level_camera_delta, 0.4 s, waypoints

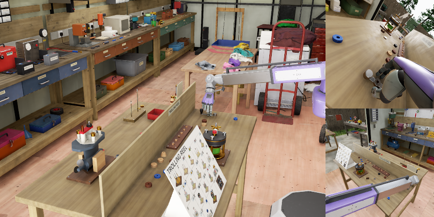R 319 892 2222, 0 100 0, -27 0 -96, 31, tips 15 24 122, 23 70 123, 6 71 123, -9 32 79, -18 32 71. Base. Camera 907, 0 36 93, 100 0 0

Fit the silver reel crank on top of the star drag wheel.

R500500500500500500471t500512500i500489499m500490500r499499499l500500500 B500500500
